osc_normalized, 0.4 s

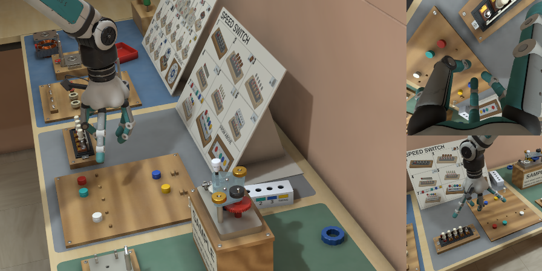R 562 298 891, 0 1 -100, 99 -12 0, 30, tips 0 -23 147, 111 -36 131, 14 19 146, -14 19 146, -112 -37 129. Camera 334 -1027 1642, 28 82 -50, 93 -35 -6

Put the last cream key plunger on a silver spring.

[0.267, -0.554, -0.027, 0.005, 0.000, -0.070, 0.62, 0.000, 0.000, 0.000, 0.001, 0.002, 0.000, 0.000, 0.000, 0.000, 0.000, 0.000, 0.000, 0.000, 0.000, 0.000]
